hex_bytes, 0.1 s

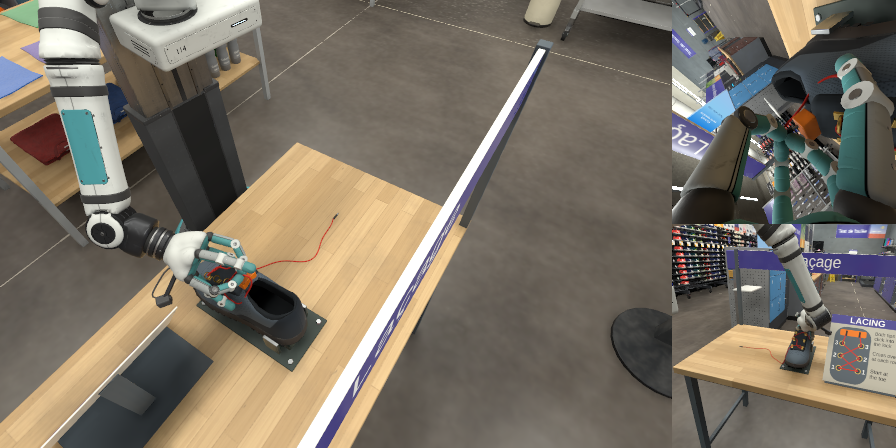R -180 648 365, 90 40 -19, 19 5 98, 2, tips 0 -8 133, 89 -29 145, 5 8 135, -7 5 133, -89 -29 145. Base. Camera 849, 0 80 61, 100 0 0

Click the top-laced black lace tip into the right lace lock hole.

8038037F7800800800FFF800800800800800800800800800800800800800800800800800800
